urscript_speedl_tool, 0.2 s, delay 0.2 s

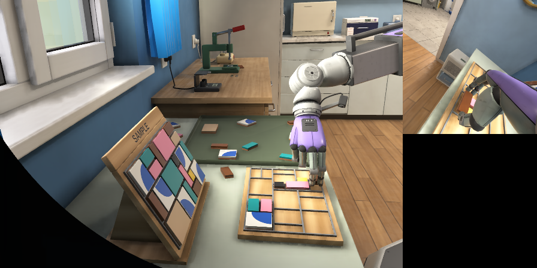R 248 380 760, 3 100 0, -18 1 -98, 47, tips 14 15 122, 24 77 123, 7 77 123, -8 29 64, -17 31 56. Base. Camera 1205, -1 33 94, 100 4 0

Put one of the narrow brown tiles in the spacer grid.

speedl(in_tool([0.000, 0.000, 0.000, 0.00, 0.00, 0.00]), a=5)
rq_move(168)
set_thumb([0.000, 0.000, 0.000])
set_index([0.000, 0.000, 0.000])
set_middle([0.000, 0.000, 0.000])
set_ring([0.000, 0.000, 0.000])
set_little([0.000, 0.000, 0.000])
set_base([0.000, 0.000, 0.00])
